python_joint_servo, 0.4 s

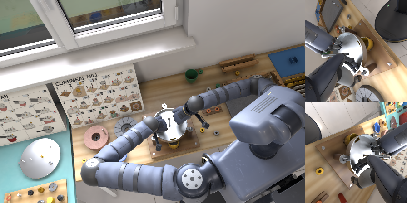R joints 52 15 -79 108 39 -85 -11, 419 31 100, 31 -40 -87, 6 92 -40, 15, tips 15 32 125, 23 62 124, 7 62 126, -10 40 62, -22 39 56. L joints 85 56 -115 122 59 -47 -26, 430 206 98, 35 35 -87, 4 92 39, 14, tips 15 -32 124, 23 -60 124, 6 -62 125, -10 -40 62, -22 -40 57. Torso joints 747. Base. Camera -46 341 1307, 46 -15 -88, -47 -88 -9
right.servo_j([0.905, 0.263, -1.373, 1.878, 0.685, -1.484, -0.194])
right.gripper.move(0.015)
right.move_thumb(0.015, 0.032, 0.125)
right.move_index(0.023, 0.062, 0.124)
right.move_middle(0.007, 0.062, 0.126)
right.move_ring(-0.010, 0.040, 0.062)
right.move_little(-0.022, 0.039, 0.056)
left.servo_j([1.480, 0.984, -2.014, 2.124, 1.033, -0.819, -0.453])
left.gripper.move(0.014)
left.move_thumb(0.015, -0.032, 0.124)
left.move_index(0.023, -0.060, 0.124)
left.move_middle(0.006, -0.062, 0.125)
left.move_ring(-0.010, -0.040, 0.062)
left.move_little(-0.022, -0.040, 0.057)
torso.move(0.747)
base.move(0.000, 0.000, 0.000)

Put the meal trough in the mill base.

right.servo_j([0.932, 0.259, -1.348, 1.911, 0.717, -1.529, -0.184])
right.gripper.move(0.021)
right.move_index(0.023, 0.072, 0.127)
right.move_ring(-0.010, 0.040, 0.065)
right.move_little(-0.022, 0.039, 0.059)
left.servo_j([1.524, 1.006, -1.997, 2.161, 1.086, -0.853, -0.470])
left.gripper.move(0.020)
left.move_index(0.025, -0.071, 0.127)
left.move_middle(0.006, -0.062, 0.126)
left.move_ring(-0.010, -0.040, 0.065)
left.move_little(-0.021, -0.039, 0.060)
